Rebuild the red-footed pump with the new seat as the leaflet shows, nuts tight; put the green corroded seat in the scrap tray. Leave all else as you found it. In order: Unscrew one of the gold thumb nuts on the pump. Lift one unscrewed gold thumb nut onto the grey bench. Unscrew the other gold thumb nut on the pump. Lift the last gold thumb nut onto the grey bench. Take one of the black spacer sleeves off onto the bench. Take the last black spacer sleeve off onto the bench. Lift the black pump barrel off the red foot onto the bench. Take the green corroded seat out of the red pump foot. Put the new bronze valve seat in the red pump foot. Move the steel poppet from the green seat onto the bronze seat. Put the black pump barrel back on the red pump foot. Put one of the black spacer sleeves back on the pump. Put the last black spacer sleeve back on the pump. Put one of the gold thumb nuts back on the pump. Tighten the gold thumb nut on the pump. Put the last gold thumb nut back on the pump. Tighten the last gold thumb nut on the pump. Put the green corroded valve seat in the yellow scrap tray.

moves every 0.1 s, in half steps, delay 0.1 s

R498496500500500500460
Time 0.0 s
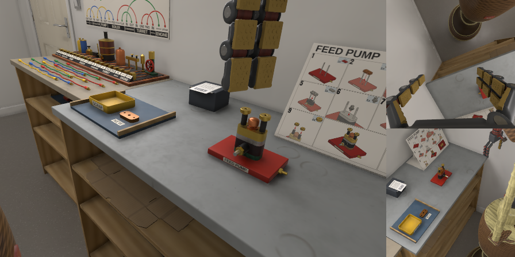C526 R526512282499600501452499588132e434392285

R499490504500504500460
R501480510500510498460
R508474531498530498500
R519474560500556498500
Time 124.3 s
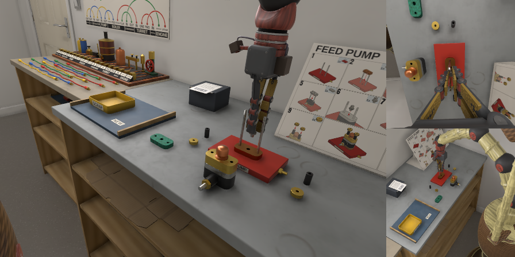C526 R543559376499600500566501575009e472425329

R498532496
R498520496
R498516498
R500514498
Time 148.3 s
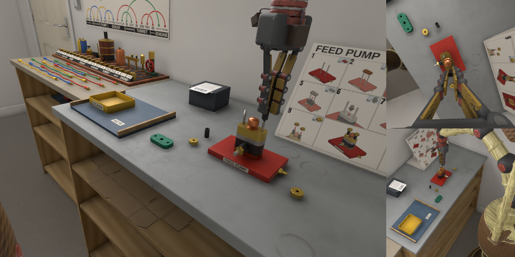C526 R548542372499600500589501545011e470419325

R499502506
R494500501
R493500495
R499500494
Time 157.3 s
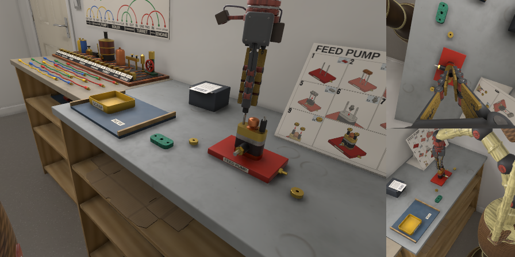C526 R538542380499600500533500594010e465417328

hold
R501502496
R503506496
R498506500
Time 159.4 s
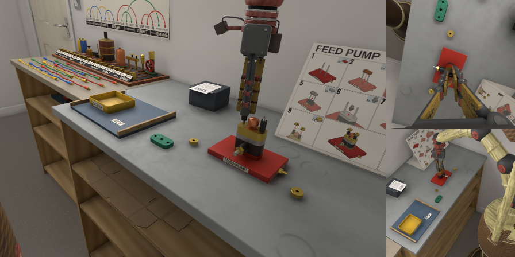C526 R538548380499600500533500594010e466419329

R498510498
R498502498
hold
hold
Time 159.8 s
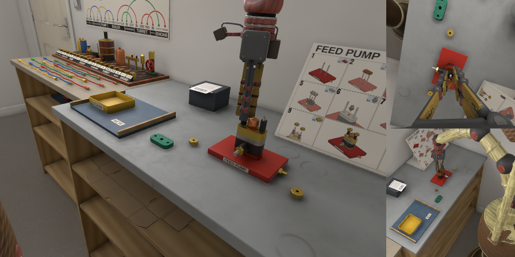C526 R538550380499600500533500594019e467420330

hold
hold
hold
R500488498
R500478498
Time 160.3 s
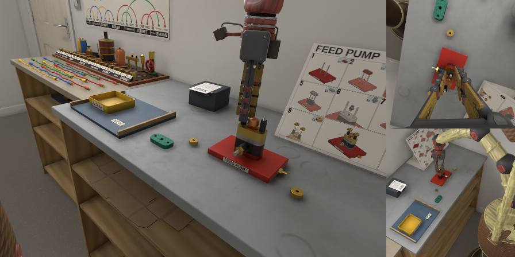C526 R538550380499600500533500594025e467420330

R498464496
R499454494500496500509
R508452485500476500500
R517460472500452500500
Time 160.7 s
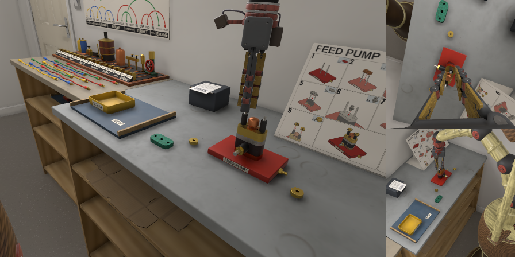C526 R538543380500600500530500595025e465418328

R527476456500424500500
R534490445500402500500
R537504439500392500500
R537510439500390500500
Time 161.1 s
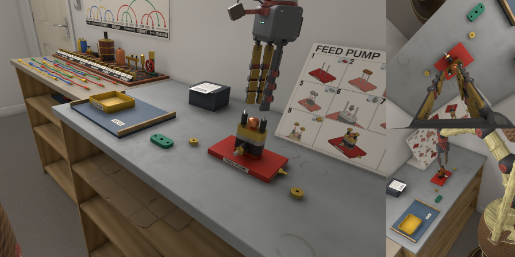C526 R544539371500600501472499596034e466416324

R537514441498390500500
R537518441498390500500
R537526441500390500500
R539534441500390498500
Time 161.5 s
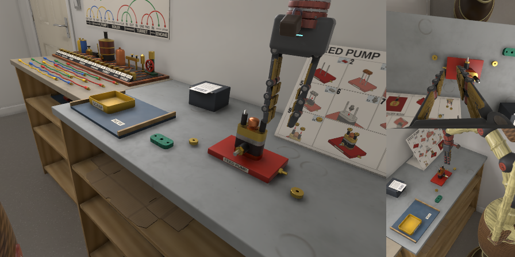C526 R552543359498600500411499546034e472418319

R539550441500390498500
R535570443500396498500
R527588454500416500500
R518592470500442498500
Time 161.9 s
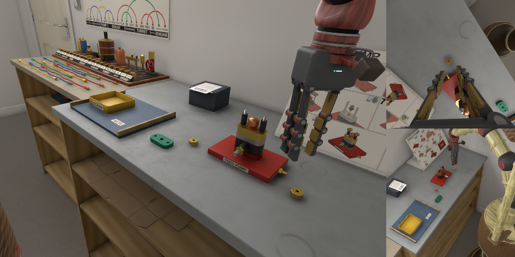C526 R561556347499600501404499472034e480424315

R508574483500470498500
R499546494500488498500
R496518500
R496504500
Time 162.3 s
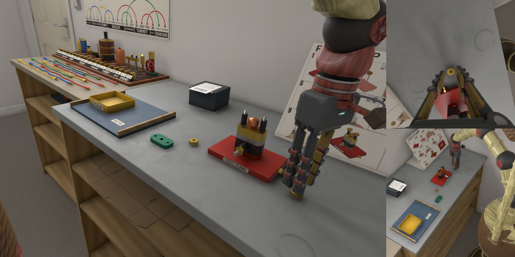C526 R563570344498600500412499453034e486433315

hold
hold
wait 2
R498496500
hold
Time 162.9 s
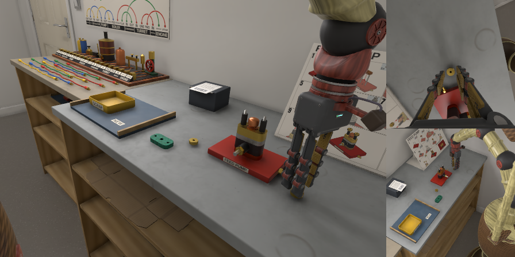C526 R562570344499600500412499453034e487434315

R498496500
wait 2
R498506500
R498516500
R496522499
R498518498
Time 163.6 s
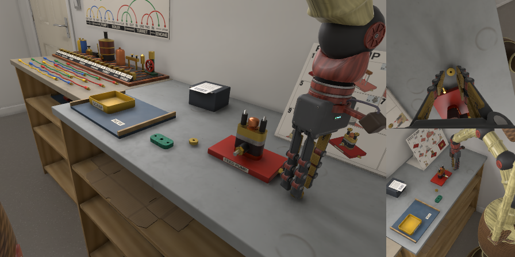C526 R562572344499600500412499453034e487435316

R498508498
hold
hold
R498496498500500500467
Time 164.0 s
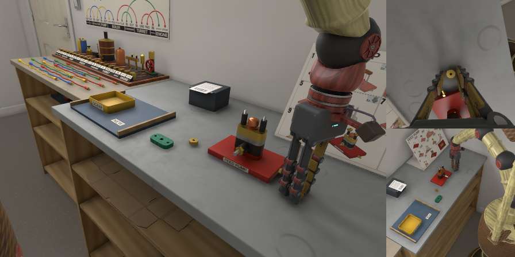C526 R562575344499600500412499453034e488436316

hold
hold
hold
hold
hold
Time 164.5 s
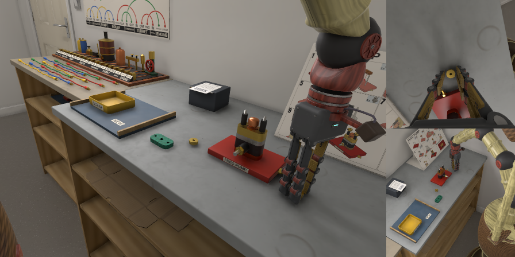C526 R562575344499600500412499453032e488436316

hold
hold
hold
hold
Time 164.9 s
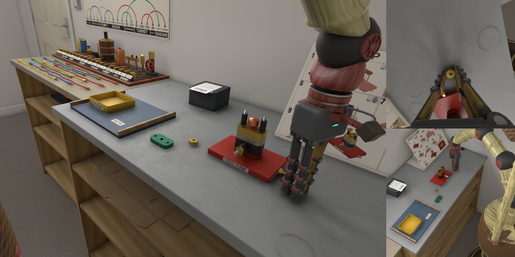C526 R562575344499600500412499453023e488436316

hold
hold
R498486500
R498472500
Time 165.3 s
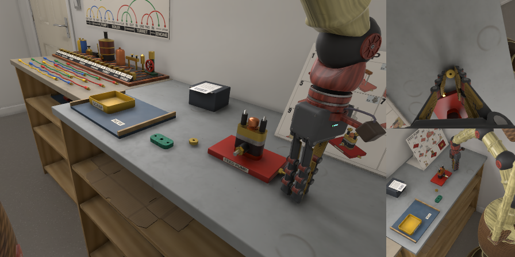C526 R562575344499600500412499453022e488436316

R496444502500494498500
R491420509500484500500
R485402524500462500500
R475400541500440502500
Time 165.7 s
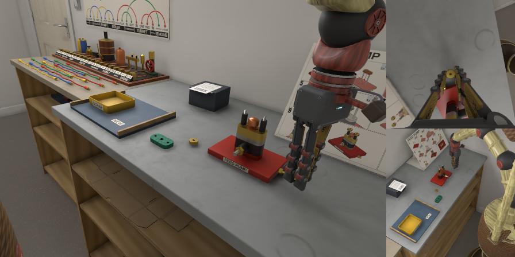C526 R562565345500600500414500449022e484430315

R469410556500420502500
R464424567498408502500
R460442569498402500500
R462452569500402500500
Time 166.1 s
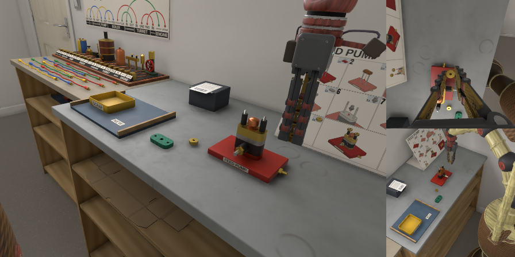C526 R556547356499600500453500412022e475421318

R465466561502410502500
R470480552502422502500
R480498533502448502500
R490510515500474500500
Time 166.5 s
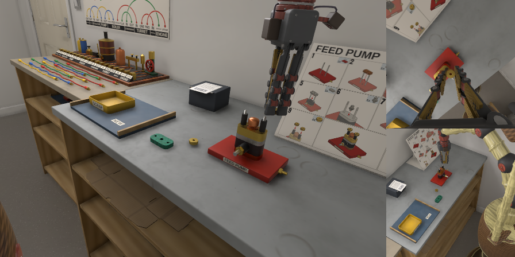C526 R549540370499600500517500401022e470418323

R494510503500490500500
R498502500
R500496496502500500500
hold
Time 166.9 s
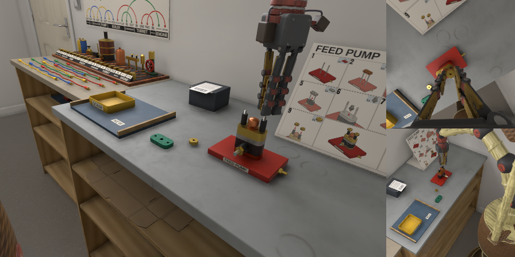C526 R548542372499600500529500404022e470419325

hold
R498496498
hold
R498498498
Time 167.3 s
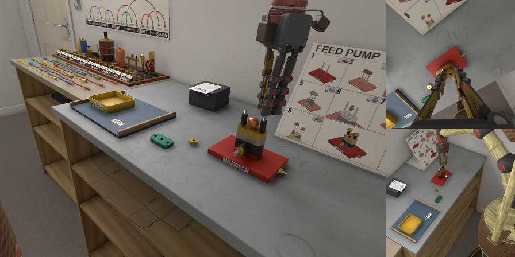C526 R547542372499600500529500404022e470419325

R500500496
R499504494
R499506494
R498508496
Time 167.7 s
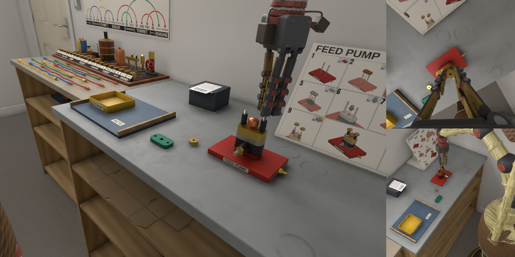C526 R548543372499600500529500404022e470419325

R498508498
R500506498
hold
hold
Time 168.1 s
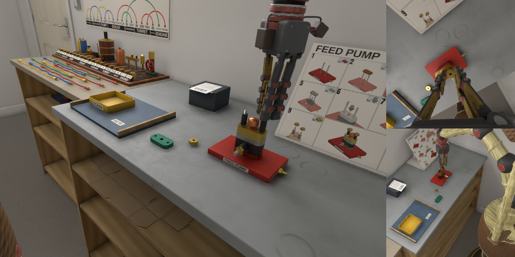C526 R547545372499600500529500404022e470420325

R500500498500522500500
R500500498500548500500
R500500498500574500500
R500500498500594500500
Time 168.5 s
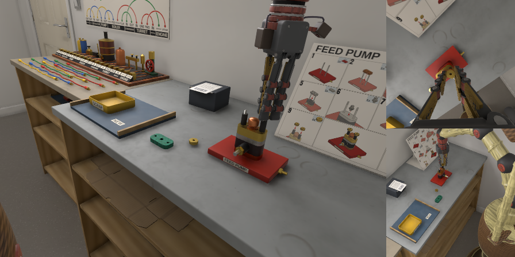C526 R547545372499600500513500401022e471420325

R500500498500606500500
R500500498500608500500
R500500498500608500500
R500500498500608500500
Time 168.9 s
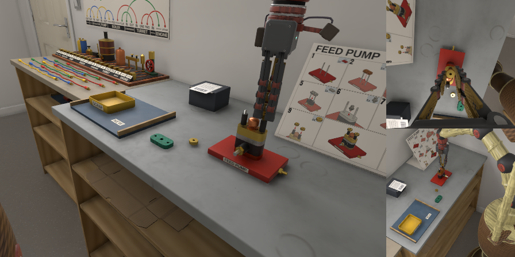C526 R547545372499600500444499417022e471420325

R500500498500608498500
R498500498500606498500
R498500498502606500500
R498498496502608500500
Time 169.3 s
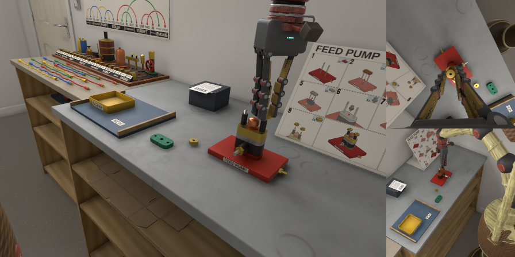C526 R547545372499600500402499480022e471420325

R498498496500608500500
R498498496500608500500
R498498496500606500500
R498498496502606500500
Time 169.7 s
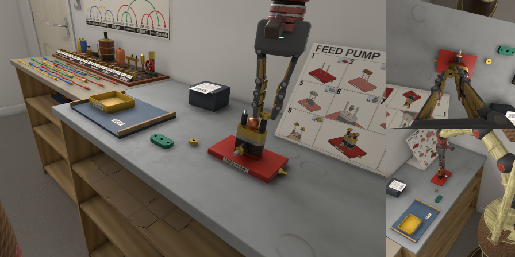C526 R548545372499600500416500555022e470420325

R498498498502606500500
R496498499500606500500
R496498499500606500500
R496498499500606500500
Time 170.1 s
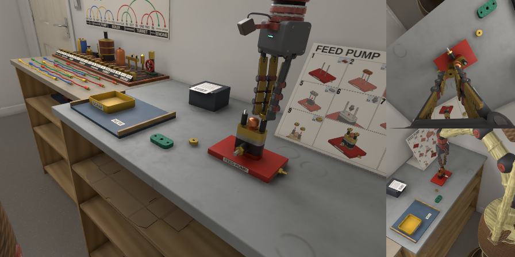C526 R548545372499600500478500598022e471420325

R496498499500606500500
R496498499502606500500
R496498499502606500500
R496498500500606500500
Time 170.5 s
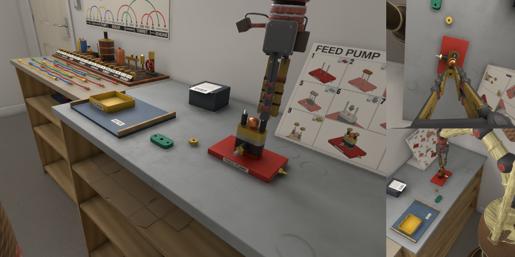C526 R548545372499600500553500585022e470420325

R496498500500606500500
R498498500502606500500
R498498500502608500500
R498498500502608500500
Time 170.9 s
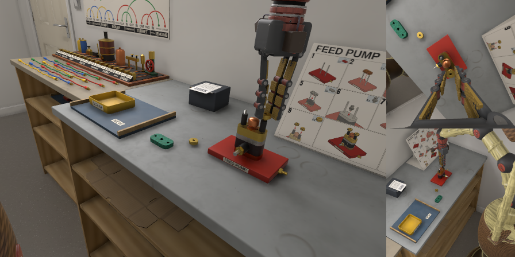C526 R548545372499600500597501523022e471420325

R498498500500606500500
R498498500500602500510
R498498500500584498500
R498498500502562498500
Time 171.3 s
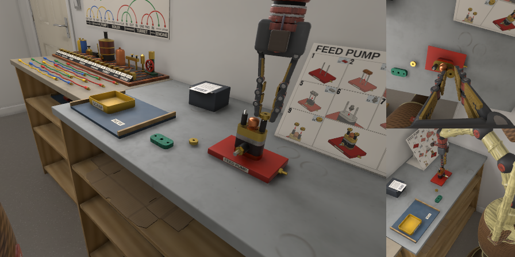C526 R547545372499600500586501449022e471421325

R498498500502534500500
R500496496500512500500
R500496496500502500500
hold
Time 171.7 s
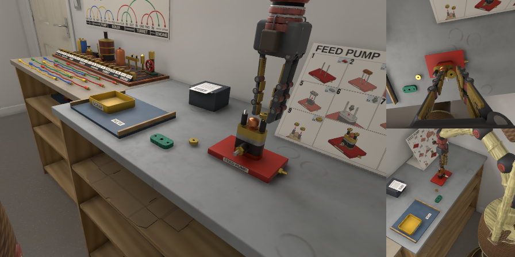C526 R547545372499600500567501426032e471420325

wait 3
R500496496
hold
R499496494
R500496496
hold
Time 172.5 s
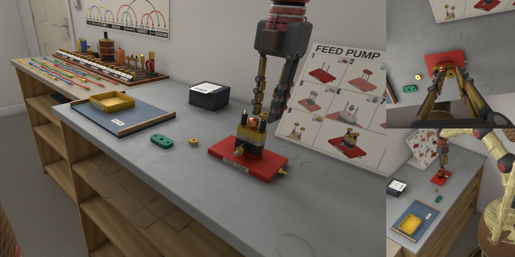C526 R547545372499600500567501426032e470420325

hold
R500496496500478500500
R500496496500452500500
R500496496500422500500
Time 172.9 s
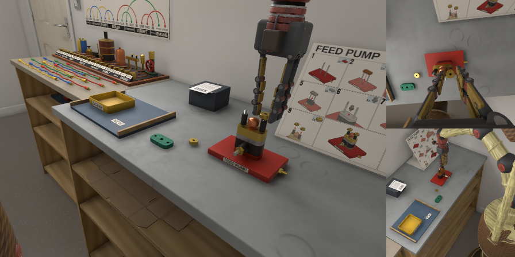C526 R548545372499600500575501434032e471420325

R498498498500400500500
R498498498500388500500
R498496498500386500500
R500496496500386500500
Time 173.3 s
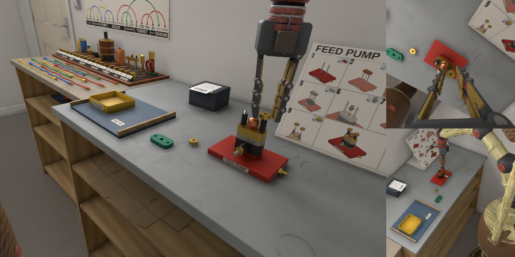C526 R547545372499600500600501500032e471420325

R500496496500386500500
R500496496500386500500
R500496498500386502500
R500498498500386502500
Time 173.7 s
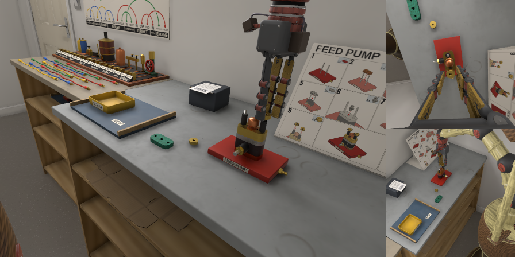C526 R548545372500600500567500574032e470420325

R500498496500386500500
R498496496500386500500
R498496496500386500500
R500496498500386500500
